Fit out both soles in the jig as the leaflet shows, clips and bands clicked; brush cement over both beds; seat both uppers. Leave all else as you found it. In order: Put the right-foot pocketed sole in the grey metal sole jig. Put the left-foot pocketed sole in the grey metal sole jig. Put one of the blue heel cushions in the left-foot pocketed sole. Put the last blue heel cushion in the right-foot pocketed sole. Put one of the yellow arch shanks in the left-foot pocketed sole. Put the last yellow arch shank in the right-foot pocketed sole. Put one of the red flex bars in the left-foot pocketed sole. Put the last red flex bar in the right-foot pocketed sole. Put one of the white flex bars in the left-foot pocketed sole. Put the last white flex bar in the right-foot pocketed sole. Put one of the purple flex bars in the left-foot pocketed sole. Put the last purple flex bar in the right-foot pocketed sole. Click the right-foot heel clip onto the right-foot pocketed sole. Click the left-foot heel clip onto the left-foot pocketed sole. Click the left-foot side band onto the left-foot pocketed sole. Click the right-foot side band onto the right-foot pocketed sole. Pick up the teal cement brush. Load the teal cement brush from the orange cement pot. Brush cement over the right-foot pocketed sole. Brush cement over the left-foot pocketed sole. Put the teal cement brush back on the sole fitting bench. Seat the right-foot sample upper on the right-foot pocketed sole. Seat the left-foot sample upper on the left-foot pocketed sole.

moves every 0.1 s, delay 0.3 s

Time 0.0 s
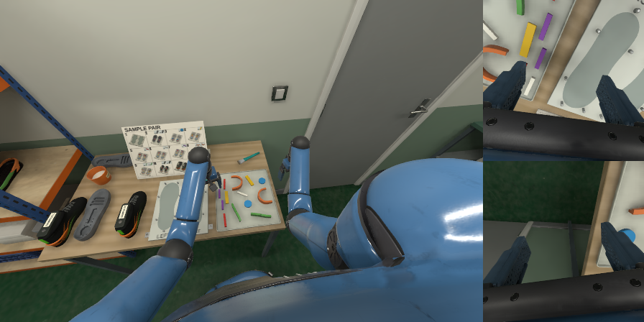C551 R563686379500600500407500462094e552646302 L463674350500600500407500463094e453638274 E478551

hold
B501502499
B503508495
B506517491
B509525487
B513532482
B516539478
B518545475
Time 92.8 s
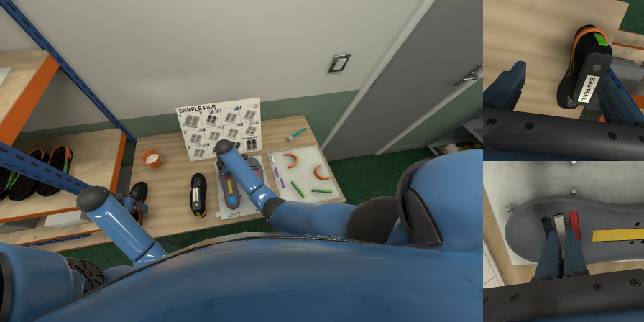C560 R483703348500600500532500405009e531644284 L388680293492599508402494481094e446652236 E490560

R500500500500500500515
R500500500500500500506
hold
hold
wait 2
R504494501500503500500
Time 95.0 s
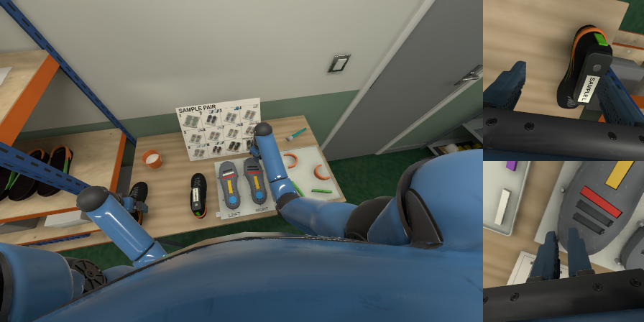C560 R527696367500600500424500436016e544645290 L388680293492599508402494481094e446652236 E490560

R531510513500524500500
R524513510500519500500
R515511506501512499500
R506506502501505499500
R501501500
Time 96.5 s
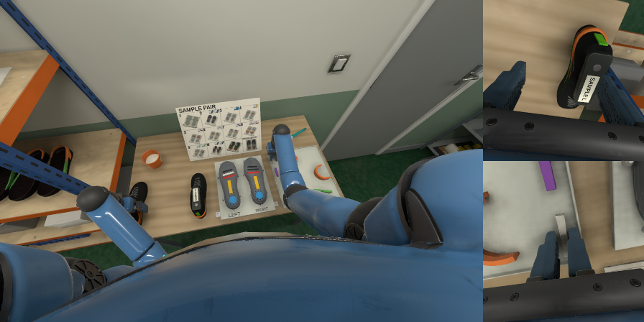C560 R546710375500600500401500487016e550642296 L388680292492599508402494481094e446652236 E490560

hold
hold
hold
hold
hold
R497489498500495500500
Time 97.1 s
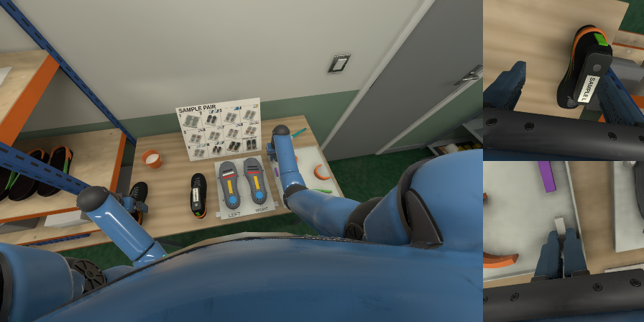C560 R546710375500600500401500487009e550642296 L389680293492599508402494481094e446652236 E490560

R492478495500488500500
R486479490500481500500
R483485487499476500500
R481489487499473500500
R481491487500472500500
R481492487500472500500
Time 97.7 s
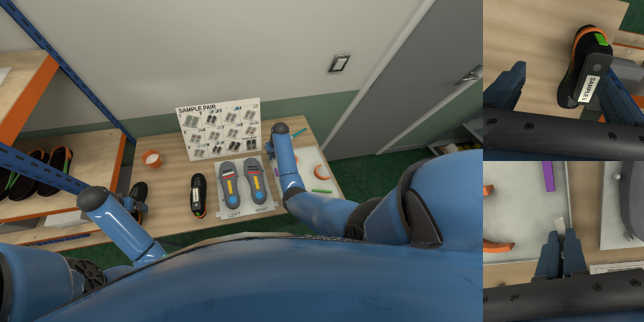C560 R542702372500600501406500466009e549644292 L388680293492599507402494481094e446652236 E490560

R481493487499472500500
R481495487499473500500
R481497487500473501500
R481498487500472501500
R481499487500472500500
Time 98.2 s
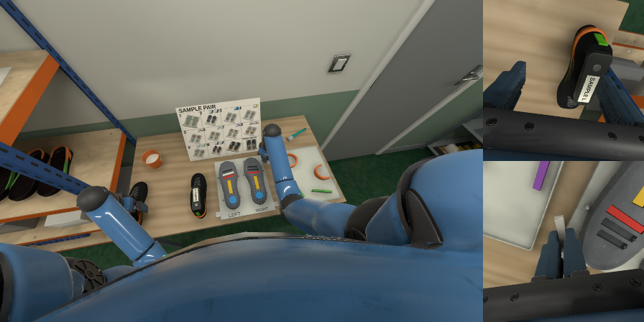C560 R531698365501600500437500422009e546646286 L388680293492599507402494481094e446652236 E490560

R481501487500473500500
R482502488500474500500
R485504490500478500500
R489506492500483500500
R494505495500491500500
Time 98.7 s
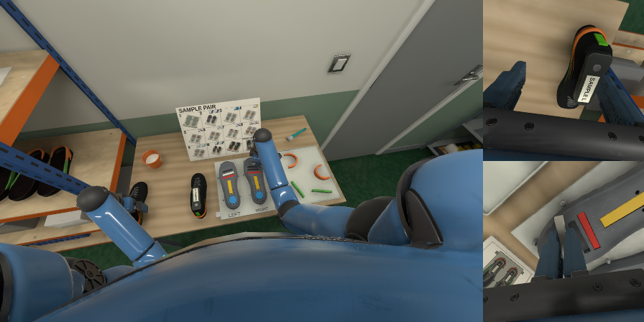C560 R520698358500600500485500401009e544648281 L389680293492599508402494481094e446652236 E490560

R498502498500497500500
hold
hold
R501502500500500501500
R502505500
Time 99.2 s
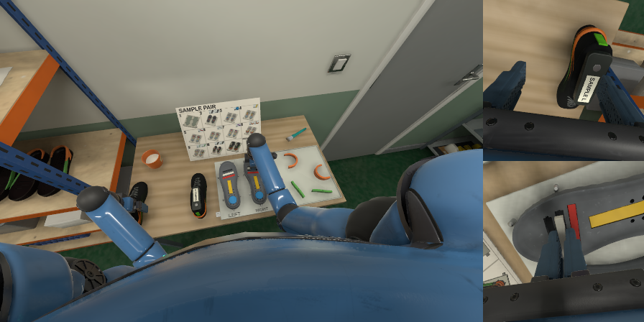C560 R516700355500600500507500400009e544648280 L389680293492599508402494481094e446652236 E490560

R502506500
R500506500
R500505500
R500505500
hold
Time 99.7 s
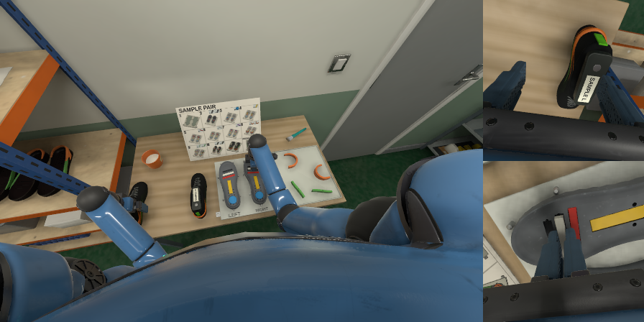C560 R517702355500600500507500400009e544648279 L388680293492599508402494481094e446652236 E490560

hold
hold
R500501500499500500514
R500501500499500500506
hold
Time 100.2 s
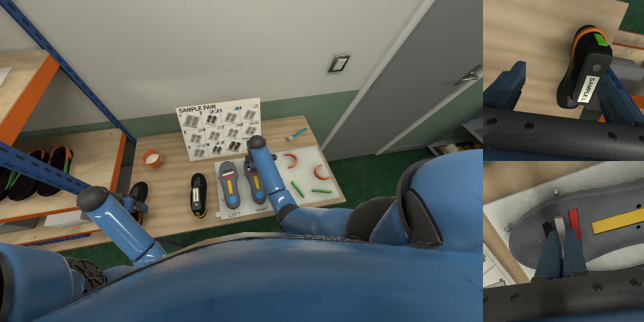C560 R517703355500600500507500400009e544648280 L389680293492599508402494481094e446652237 E490560

hold
hold
hold
R501498499501501500505
R507490497501508500500
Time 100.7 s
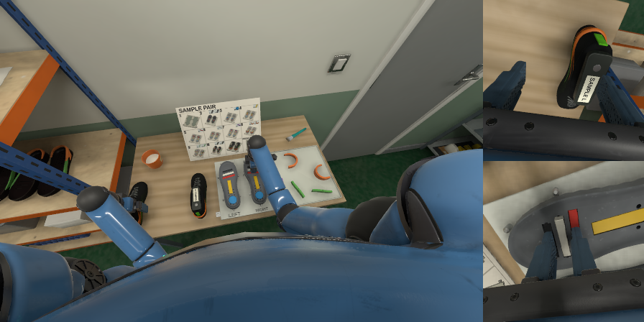C560 R517704355500600499507499400015e544648280 L389680292492599507402494481094e446652236 E490560

R514483494500516500500
R521485491500523500500
R526491488500528500500
R528495488500530500500
R528497488499531500500
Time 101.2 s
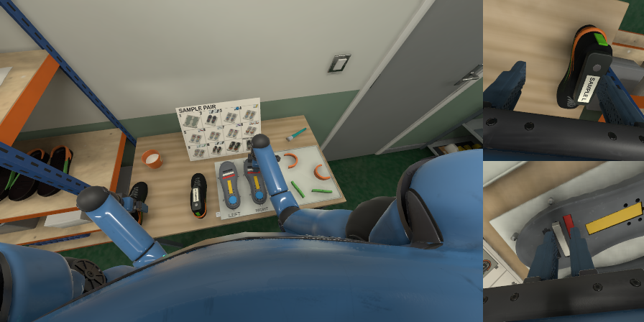C560 R523698352500600501484500401020e546649276 L389680293492599508402494481094e446652236 E490560

R528499488499531500500
R528501488500530500500
R528502487500530499500
R528503487500530499500
R528505488500530500500
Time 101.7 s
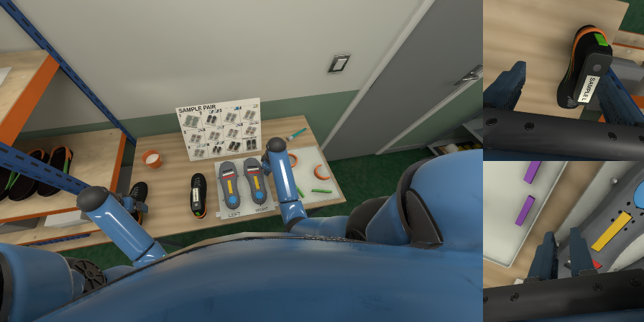C560 R538697346499600500432500427020e551651267 L388680293492599508402494481094e446652236 E490560

R527508488500530500500
R523510490500526499500
R518512493499519499500
R510508496499510500500
R503502499500503500500
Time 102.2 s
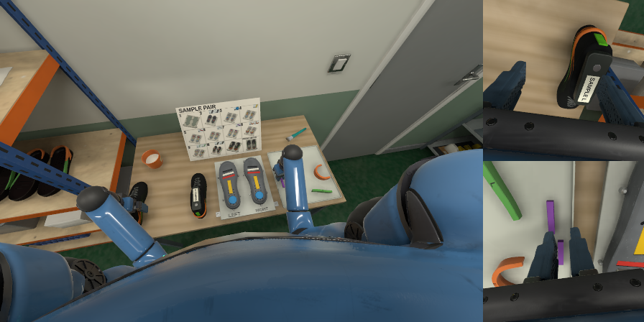C560 R553701339500600501403500474020e552652260 L388680293492599508402494481094e446652237 E490560

hold
hold
R500509499
R500518499
R500518499501500500500
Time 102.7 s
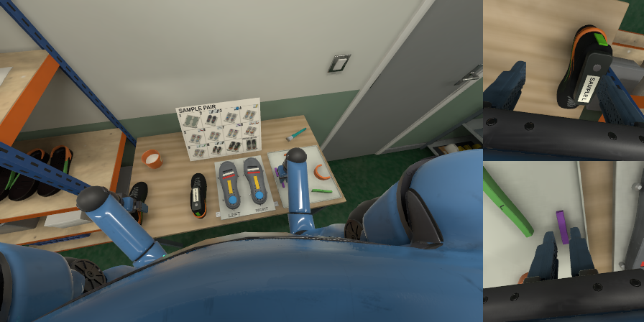C560 R555703338500600500401500483020e552652259 L389680293492599508402494481094e446652236 E490560

R500512500
R500506500
hold
hold
R500500500500500500480
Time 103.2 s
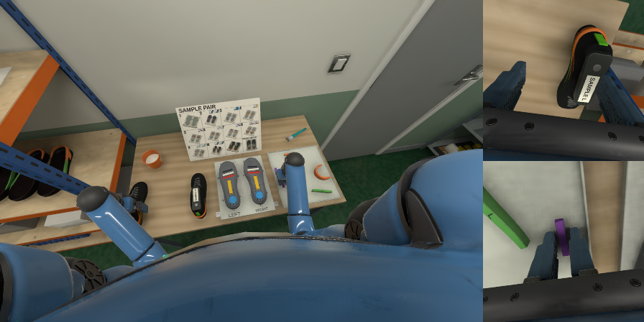C560 R555710338500600501401500483020e552652258 L388680293492599508402494481094e446652236 E490560

hold
hold
hold
hold
hold
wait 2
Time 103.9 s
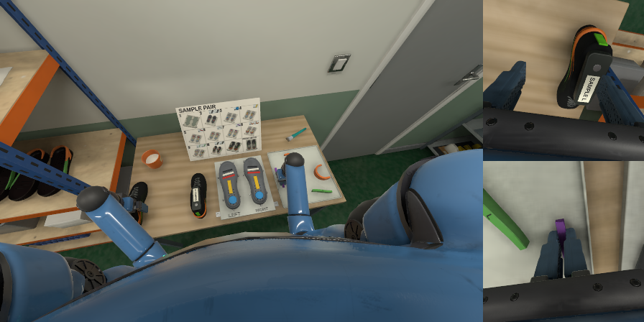C560 R555710338500600501401500483009e552652258 L388680293492599508402494481094e446652236 E490560

R493487501500504500500
R484476503500509500500
R471476506500516500500
R459480508499522500500
R454484509499525501500
R453487510500526501500
R452492510500527501500
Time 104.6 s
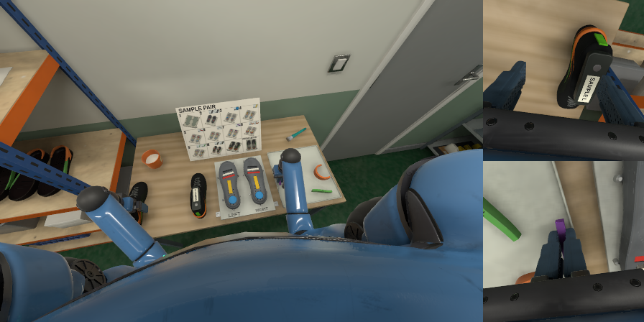C560 R546701340501600501400501502009e552651262 L388680293492599508402493481094e446652237 E490560

R451496510500527501500
R451497510500527501500
R451497510500528501500
R451498510500528501500
R451499510500527500500
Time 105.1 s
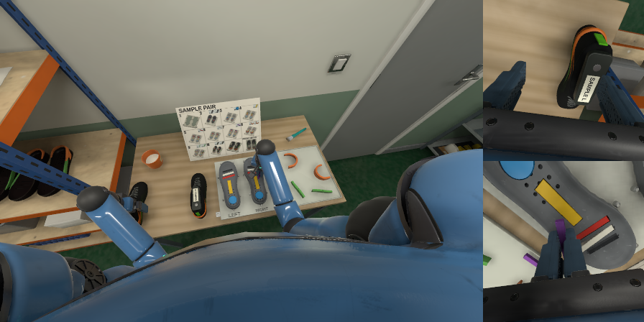C560 R519696345501600500413500550009e546650272 L388680293492599507402493481094e446652236 E490560

R451501510500527500500
R453504510501526501500
R462508508501522501500
R473511505500516501500
R486508503500508501500
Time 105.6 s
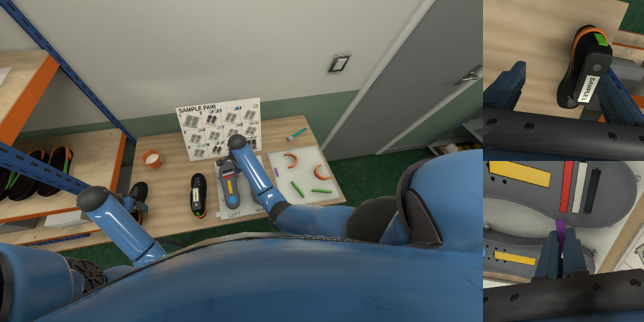C560 R492696351501600500450501587009e533645285 L389680293492599507402493481094e446652236 E490560

hold
hold
hold
hold
hold
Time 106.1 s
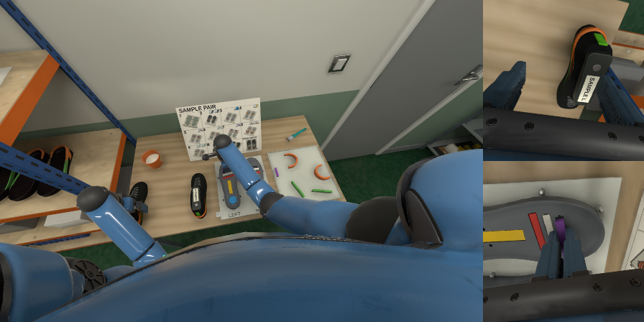C560 R482700353500600500468500595009e529642288 L389680292492599507402494481094e446652236 E490560

R501504500
R501509499
R501509499
R501507500
R500504500
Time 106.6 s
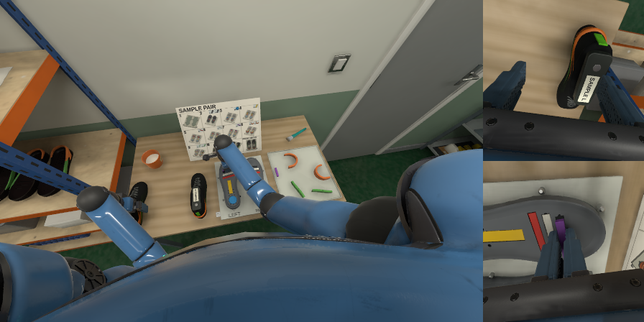C560 R482702353500600500468500595009e529643288 L389680293492599508402494481094e446652236 E490560

hold
hold
hold
R500499500500501500514
R500499500500501500506
R500500500500500500500
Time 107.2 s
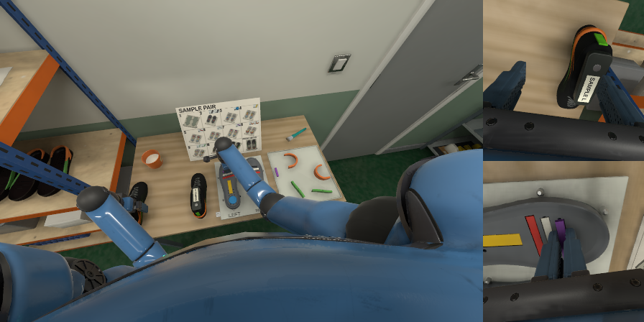C560 R482704353500600500468500595009e529643288 L389680293492599508402494481094e446652236 E490560

hold
hold
hold
R506493500500496500500
R517483500500490500500
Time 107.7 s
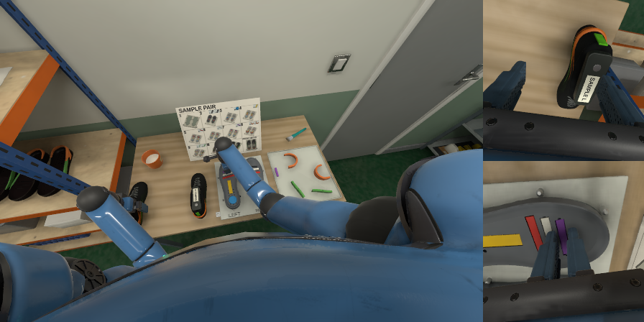C560 R482704353500600500469500595015e529643288 L389680293492599508402494481094e446652236 E490560

R530480500500483500500
R542485500500475500504
R549491500500470500500
R551495501500469500500
R551498501500469499500
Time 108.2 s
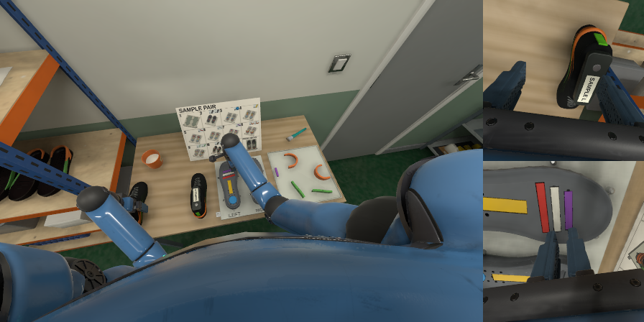C560 R495696353500600500446500584015e536645284 L389680293492599508402494481094e446652236 E490560

R550500501500469499504
R550501501500469499504
R551503501500469499504
R551506500500469499497
R551508501500469499500
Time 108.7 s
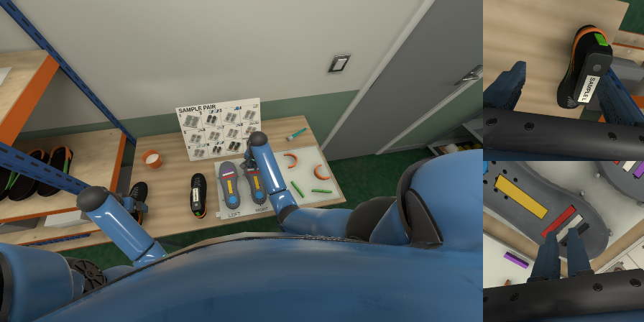C560 R522695354499600501408499539019e546649278 L389680293492599508402494481094e446652236 E490560

R546512501500473499500
R535516501500479499500
R522514500500486499500
R509506500
hold
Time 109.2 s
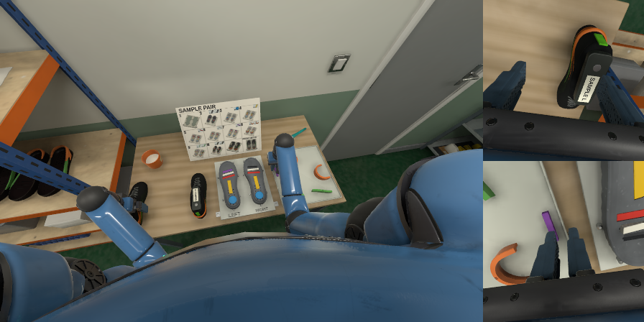C560 R547701354500600500401500487016e551650274 L388680293492599508402494481094e446652236 E490560

hold
R500500500500499500500
hold
hold
R500509501500501500500
